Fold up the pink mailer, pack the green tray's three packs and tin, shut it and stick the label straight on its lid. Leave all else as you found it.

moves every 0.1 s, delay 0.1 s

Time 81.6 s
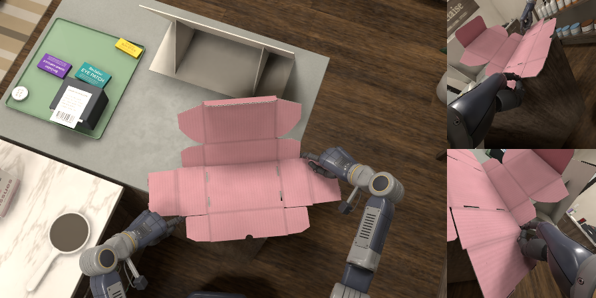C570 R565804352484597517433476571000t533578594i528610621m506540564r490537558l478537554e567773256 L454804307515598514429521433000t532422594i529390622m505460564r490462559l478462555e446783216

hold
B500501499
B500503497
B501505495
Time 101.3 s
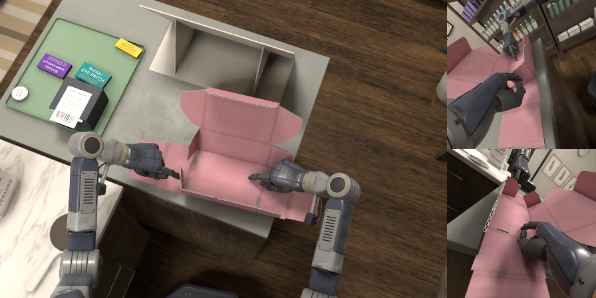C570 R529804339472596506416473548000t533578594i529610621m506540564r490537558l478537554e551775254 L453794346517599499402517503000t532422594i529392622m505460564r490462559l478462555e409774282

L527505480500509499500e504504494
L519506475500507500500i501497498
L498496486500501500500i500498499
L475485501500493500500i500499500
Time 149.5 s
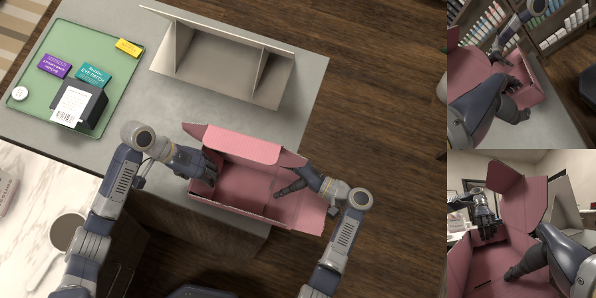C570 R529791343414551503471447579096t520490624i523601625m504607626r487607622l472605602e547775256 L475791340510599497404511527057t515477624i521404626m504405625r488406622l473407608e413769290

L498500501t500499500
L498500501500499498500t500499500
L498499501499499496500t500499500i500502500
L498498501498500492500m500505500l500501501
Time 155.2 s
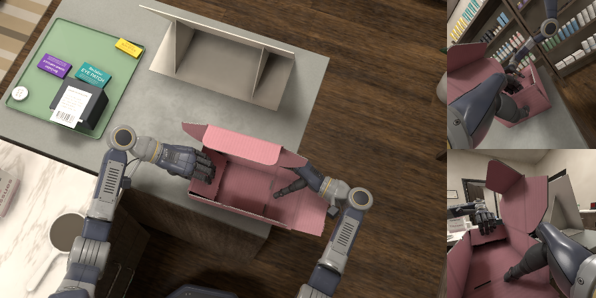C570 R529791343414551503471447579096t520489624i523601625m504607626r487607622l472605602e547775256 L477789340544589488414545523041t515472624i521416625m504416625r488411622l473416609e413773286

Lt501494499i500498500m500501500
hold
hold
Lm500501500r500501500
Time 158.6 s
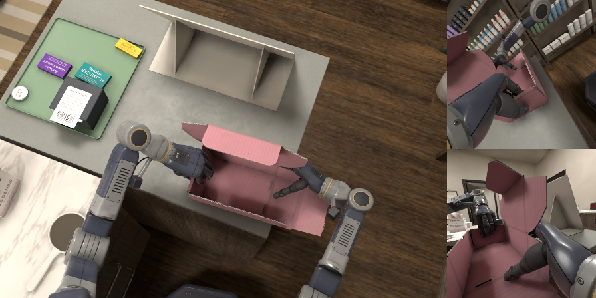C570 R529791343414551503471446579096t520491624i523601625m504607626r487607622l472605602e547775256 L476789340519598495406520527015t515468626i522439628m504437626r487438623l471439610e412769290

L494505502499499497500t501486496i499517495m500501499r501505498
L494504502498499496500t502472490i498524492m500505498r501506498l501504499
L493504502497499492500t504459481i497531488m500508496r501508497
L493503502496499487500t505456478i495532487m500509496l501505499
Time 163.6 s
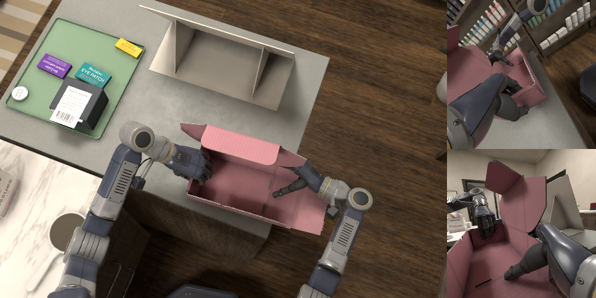C570 R529791343414551503471446579096t520492624i523601625m504607626r487607622l472605602e547776255 L475791340510599497404511526017t515467624i521436625m504435625r487435622l472438610e412769290

L497500501499500498500t500496500l500500499
L497499501498500496500
L497499501498499492500t500496500
L497498501497499488500t500494498i500504499m500502500
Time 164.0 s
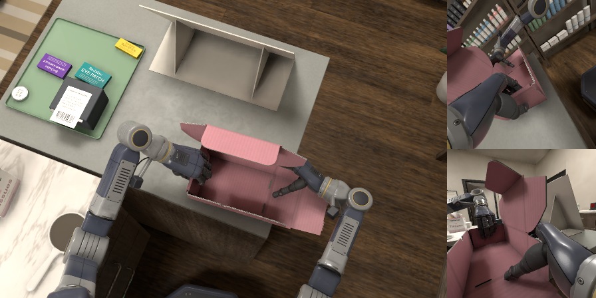C570 R529791343414551503471446579096t520492624i523601625m504607626r487607622l472605602e547776256 L475790341517598495405517526015t515465625i521435625m504434625r487434621l472435609e412770289

L496498501496499486500t502480492i499511497m500506498r501503499
L496498501496499486500t504468484i499518494m500509497r501504499l501504499
L497498501498499490500t504467482i499519493m500510496r501505499
Lt504467483i499519493l501506499
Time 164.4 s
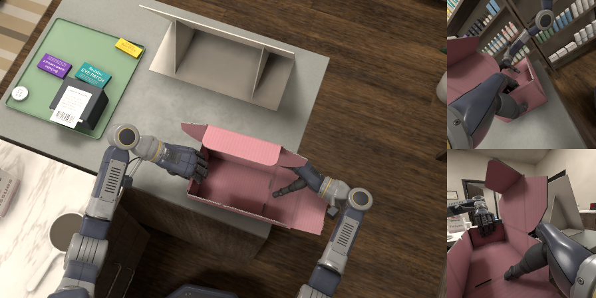C570 R529791343414551503471446579096t520492624i523601625m504607626r487607622l472605602e547776255 L474790341534594491410535525008t515461623i521439625m504437625r488435621l472433610e411772287

Lt504469484r500505499
Li499515494
Lr500504499
Lr500504499
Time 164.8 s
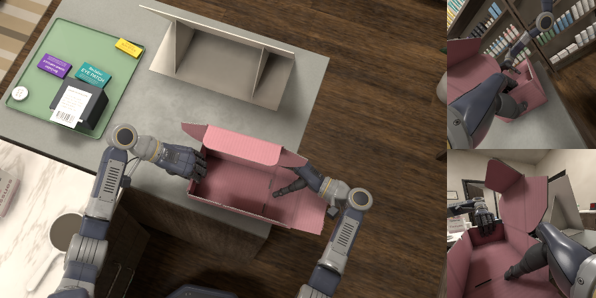C570 R529791343414551503471446579096t520492624i523601625m504607626r487607622l472605602e547776255 L474790341534594491410535525005t515460623i520441624m504439624r488437621l472433610e411772287

L500499500500499500500
L501499500501499504500
L502500500502499509500
L502501500503499512500
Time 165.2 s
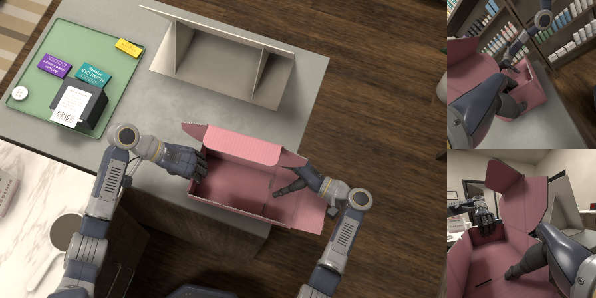C570 R529791343414551503471446579096t520492624i523601625m504607626r487607622l472605602e547775256 L474790341526596493408528526005t515460623i520441624m504439624r487438621l472435609e412771288

L503501499504499514500
L503502499504499515500t504469484i500516494m501506498r500504499l500505499
L503503499504499516500
L503503499504499516500
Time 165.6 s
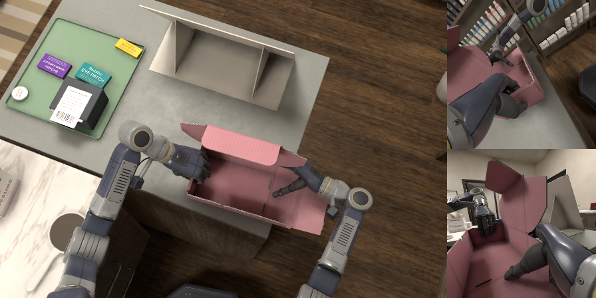C570 R529791343414551503471446579096t520492624i523601625m504607626r487607622l472605602e547775256 L474791341504600499404505527004t515460623i521442624m504440623r487439621l472439609e412768291

L503504499504499515500t504467483
L503505499503499514500
L502506499503500512500
L501507500501500507500
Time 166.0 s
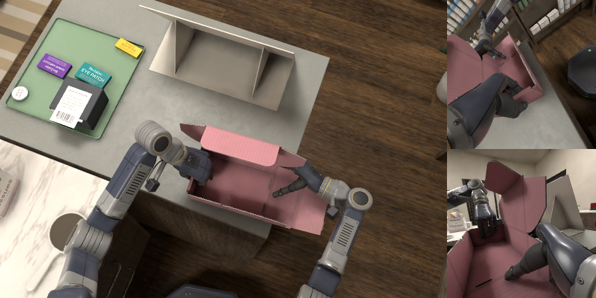C570 R529791343414551503471446579096t519492624i523601625m504607626r487607622l472605602e547775256 L475791341484599505405484526004t515460623i521442624m505440623r487440620l473440608e414766295

hold
L500506500
hold
L499505500t503478490i500510497m500503500
L497503501499500499500t501494498i500502499m500501500r500501500
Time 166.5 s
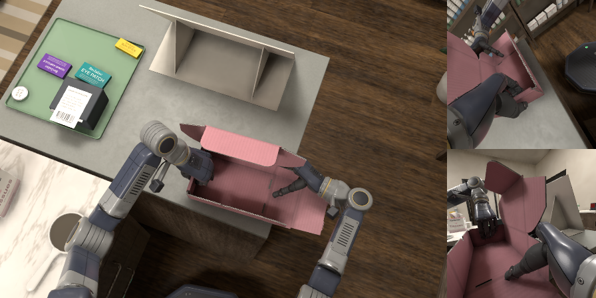C570 R529791343414551503471446579096t519492625i523601625m504607626r487607622l472605602e547775256 L475791341483598505405482525004t515460624i521442624m505441623r487440620l473441608e415765295

L496501501498500496500t500501500i500499500m500499500r500499500l500499500
L496500501498500493500t500502500i499498500m500498500r500497500l500497500
L496498501497500490500t500503500i500497500m500497500r500496500l500496500
L496493501496500488500t500507500i500495500m500494500r500494500l500493500
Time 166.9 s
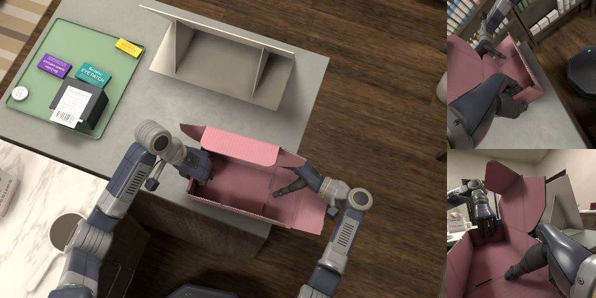C570 R529791343414551503471446579096t520492625i523601625m504607626r487607622l472605602e547776255 L474791341493600502404492526009t516463624i521438624m505438624r487437621l473438608e413767293

L497490500496500486500t500512500i500490500m500489500r500492501l500491501
L498489500496500485500t499511501i500489501m500489501l500492501
L498490500496500485500i500494501m500495502r500497501
L498493500497500487500i500501500m499502501e495503495
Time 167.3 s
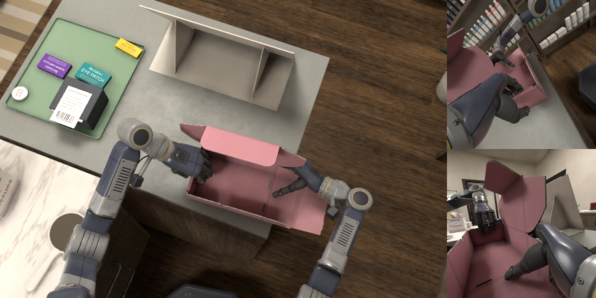C570 R529791343414551503471446579096t520492625i523601625m504607626r487607622l472605602e547776256 L474786341514599496405515526032t515474624i521427625m505426625r487430622l473429609e412769291

L498496500497500490500i500503500
Lt500501500
Lm500501500
L501500500500500500500
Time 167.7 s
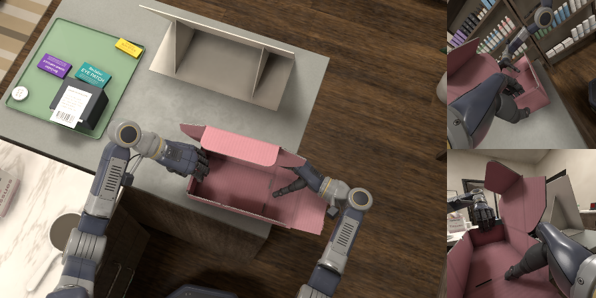C570 R529791343414551503471446579096t520492624i523601625m504607626r487607622l472605602e547775256 L474785341523597493406524525030t515476625i521430625m504430625r487430622l473428609e411769290

hold
Lt500494499i500504500m500505500r500506500l500505500
Lt500494500
Li500504500r500506500l500505500
Lt500496500i500504500m500505500r500506500l500505500
Lt500496500i500504500m500505500r500506500l500505500
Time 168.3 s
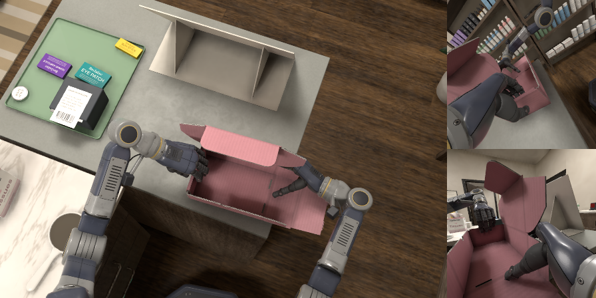C570 R529791343414551503471446579096t520492624i523601625m504607626r487607622l472605602e547775256 L474785341523597493406524525020t515470625i521434625m504435625r487436622l473433609e411769290

Lt500495500i500504500r500501500l500505500
Lt500495500i500505500m500505500l500501500
Lt500495500i500505500m500502500l500499500
Lt500495500i500505500m501500500
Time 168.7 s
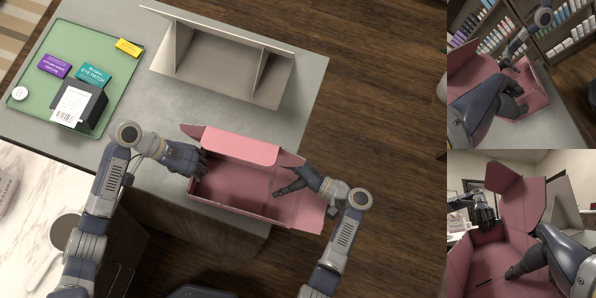C570 R529791343414551503471446579096t520492625i523601625m504607626r487607622l472605602e547775255 L474785341523597494406524526010t515465625i521440625m504440626r487438622l473436610e411769290

Lt500495500i500500499m500499500
Lt500498499i500502499m500502499r500502499l500501500
Lt502485494i499510497m500507498r501503499l500502499
Lt504472486i499518493m501511495r501505498l500503499
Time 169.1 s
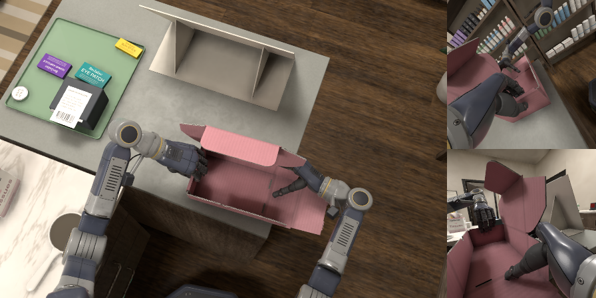C570 R529791343414551503471446579096t520492625i523601625m504607626r487607622l472605602e547775256 L474785341523597494406524525007t515462624i521440625m504439626r487438622l473436610e411769290

Lt505465481i499522491m501512495r501506498l500503499
Lt505467482
Lt504467482
hold
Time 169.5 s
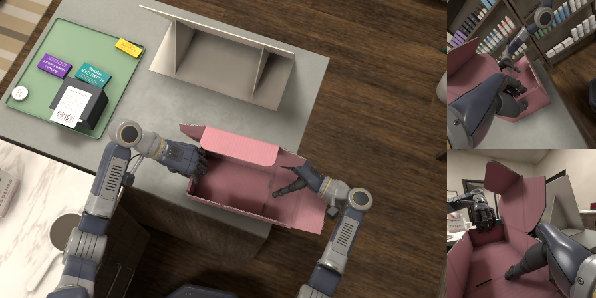C570 R529791343414551503471446579096t520492625i523601625m504607626r487607622l472605602e547776255 L474785341523597494406524525003t517461624i529443625m505441625r488439621l473437609e411769290

Ll500502500
Ri501499500 Li490520490
hold
hold
R500500500500500500500i500499500 L500500500500500500500i491522489l501502500
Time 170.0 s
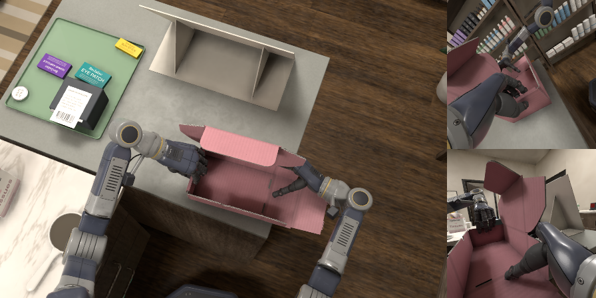C570 R529791343414551503471446579096t520492625i524601625m504607626r487607622l472605602e547776255 L474785341523597494406524525003t517461624i529443625m505441625r488439621l474437609e411769290

hold
Rt484494496i501498501
Rt487494496 Lt505467482i499521491l502503499
hold
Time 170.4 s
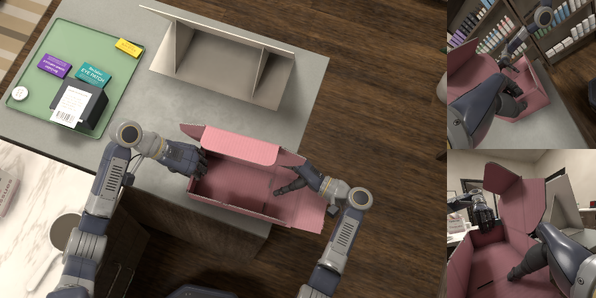C570 R529790343414551502471448580096t514492624i524600625m504607626r487607622l472605602e547776255 L474785341523597494406524526004t515460624i519442625m504441625r488439621l473437609e411769290

hold
R498506499504499500500 Ll501501499
R497510498506499499500 L499499499
R497511498506498499500 L500500499501499505500
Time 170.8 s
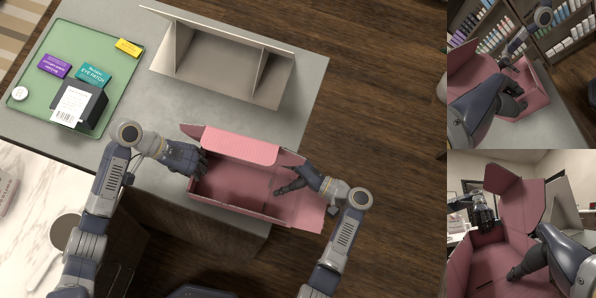C570 R529790343414551504471445579096t517492624i524600626m504607626r487607622l472605602e547775256 L474785341523597494406524526004t516460624i521442626m504441625r488439621l474437609e411769290

L501502499503499511500l499500500
Rt487495497 L502503500504499515500
R496509499502500500500 L502505500504499516500
L502507500504499516500
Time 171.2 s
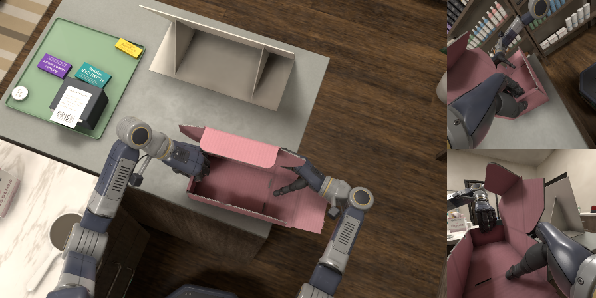C570 R529791343414551503470445578095t519494625i524600625m504607626r487607622l472605602e548775256 L474785341504600500403504526003t516460624i521442625m505441625r488440621l473437609e412766293

R495509499 L502509500504499516500
L501510500503500515500
L500511500502500513500
L498511501501499508500t504465481i499518492
